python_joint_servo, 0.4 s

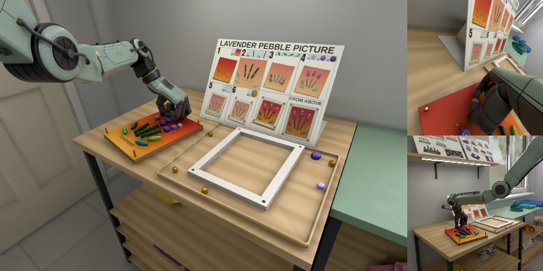R joints -12 34 50 -30 -86 95, 699 31 23, -1 12 -99, 17 -98 -12, 4, tips 23 39 129, 25 69 131, 8 53 78, -13 51 69. Torso joints 717. Base. Camera 50 -395 416, 77 37 -52, 40 -91 -6
arm.servo_j([-0.205, 0.596, 0.874, -0.529, -1.493, 1.653])
arm.gripper.move(0.004)
arm.move_thumb(0.023, 0.039, 0.129)
arm.move_index(0.025, 0.069, 0.131)
arm.move_middle(0.008, 0.053, 0.078)
arm.move_ring(-0.013, 0.051, 0.069)
torso.move(0.717)
base.move(0.000, 0.000, 0.000)

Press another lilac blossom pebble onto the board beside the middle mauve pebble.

arm.servo_j([-0.205, 0.615, 0.796, -0.530, -1.447, 1.681])
arm.gripper.move(0.000)
arm.move_thumb(0.024, 0.050, 0.124)
arm.move_index(0.026, 0.059, 0.126)
arm.move_middle(0.008, 0.054, 0.077)
arm.move_ring(-0.013, 0.052, 0.068)
